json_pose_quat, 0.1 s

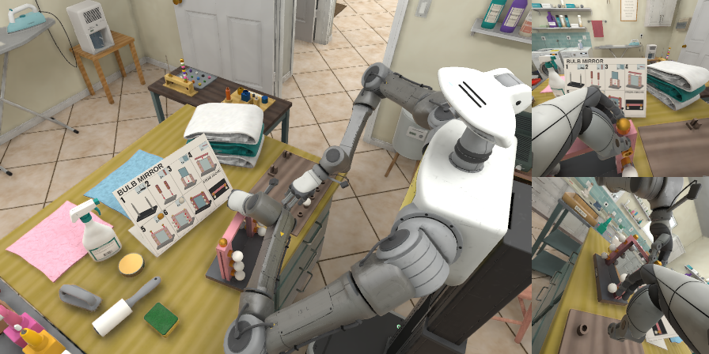R 472 -78 123, 28 15 -95, 40 88 26, 52, tips 13 17 134, 25 85 135, 7 85 135, -11 44 71. L 587 50 211, 7 -54 -84, -99 -13 0, 24, tips 15 -30 134, 26 -70 135, 5 -70 135, -12 -47 60. Base. Camera 157 669 1120, 35 -60 -72, -87 -50 -1
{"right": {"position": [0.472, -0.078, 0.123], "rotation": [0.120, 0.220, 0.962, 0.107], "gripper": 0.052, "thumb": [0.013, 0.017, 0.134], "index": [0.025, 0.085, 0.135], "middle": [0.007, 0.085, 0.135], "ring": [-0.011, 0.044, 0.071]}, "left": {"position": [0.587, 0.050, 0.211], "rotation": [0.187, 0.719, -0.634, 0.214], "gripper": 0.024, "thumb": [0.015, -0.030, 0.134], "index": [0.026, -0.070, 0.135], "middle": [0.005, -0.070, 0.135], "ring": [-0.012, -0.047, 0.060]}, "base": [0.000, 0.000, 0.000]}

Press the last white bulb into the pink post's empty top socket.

{"right": {"position": [0.471, -0.097, 0.121], "rotation": [0.055, 0.272, 0.953, 0.120], "index": [0.025, 0.084, 0.135], "ring": [-0.011, 0.044, 0.070]}, "left": {"position": [0.587, 0.050, 0.210], "rotation": [0.187, 0.720, -0.633, 0.213], "gripper": 0.009, "thumb": [0.021, -0.073, 0.114], "index": [0.022, -0.047, 0.127], "middle": [0.006, -0.048, 0.125]}}
